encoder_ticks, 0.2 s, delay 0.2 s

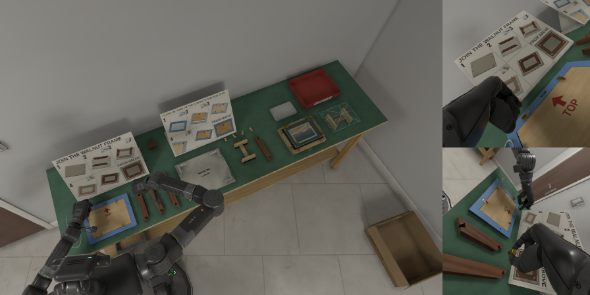R joints 67 69 -81 113 91 -42 -48, 430 -235 133, 30 -5 -95, 18 98 0, 4, tips 15 33 123, 16 59 126, 6 45 63, -10 43 56, -22 42 51. L joints 24 29 -50 103 0 -39 41, 502 53 46, 42 -20 -89, -80 38 -46, 0, tips 21 -44 80, 18 -47 124, 6 -44 74, -10 -40 66, -22 -39 60. Torso joints 391. Base. Camera -244 -359 1709, 41 -21 -89, -43 -90 1
2809,2833,1127,3328,3078,1565,1499,4,15,33,123,16,59,126,6,45,63,-10,43,56,-22,42,51,2317,2379,1479,3218,2050,1603,2515,0,21,-44,80,18,-47,124,6,-44,74,-10,-40,66,-22,-39,60,391,0,0,2048

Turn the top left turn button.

2809,2833,1127,3329,3078,1565,1499,0,17,47,119,18,45,121,6,45,63,-10,43,56,-22,42,51,2287,2384,1496,3203,2023,1628,2526,0,22,-45,81,17,-48,125,7,-44,74,-10,-40,67,-22,-38,60,391,0,0,2048
